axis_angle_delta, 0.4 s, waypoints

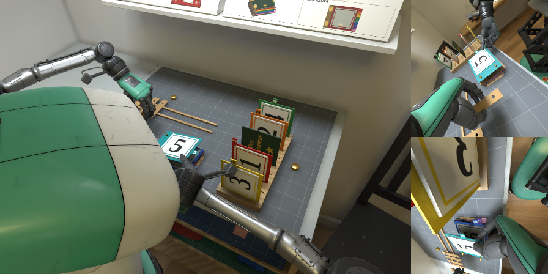R 356 221 74, 32 94 -12, -1 -12 -99, 0, tips 15 40 124, 16 55 125, 7 45 63, -10 43 56, -22 42 51. L 352 467 86, 0 0 -100, -43 90 0, 20, tips 15 -30 124, 24 -65 125, 7 -65 125, -10 -43 56, -22 -42 51. Base. Camera 142 -237 667, 38 59 -71, 81 -59 -6

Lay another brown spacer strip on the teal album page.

right position: 0.0 -0.1 -1.4; rotation: 0.21 0.98 0.00 0.5; thumb: 0.1 0.3 -0.1; index: 0.1 -0.3 -0.1; middle: 0.0 0.0 0.0; ring: 0.0 0.0 0.0; little: 0.0 0.0 0.0
left position: 0.0 0.0 0.4; gripper: 0.5; thumb: 0.1 -1.0 -0.3; index: -0.1 0.5 -0.1; middle: 0.0 0.5 -0.2; ring: 0.0 0.0 0.0; little: 0.1 0.1 0.1
base: 0.0 0.0 0.0
